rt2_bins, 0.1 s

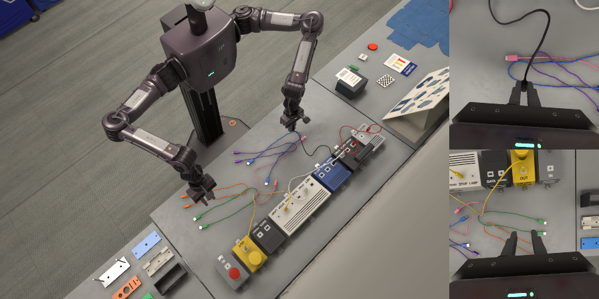R 516 -411 212, 25 0 -97, 0 -100 0, 30. L 479 144 82, 10 0 -99, -9 -100 0, 12. Base. Camera 946 -539 1438, -40 24 -88, 67 74 -10

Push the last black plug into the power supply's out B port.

0 128 128 128 128 128 128 187 140 145 130 127 113 129 255 128 128 128
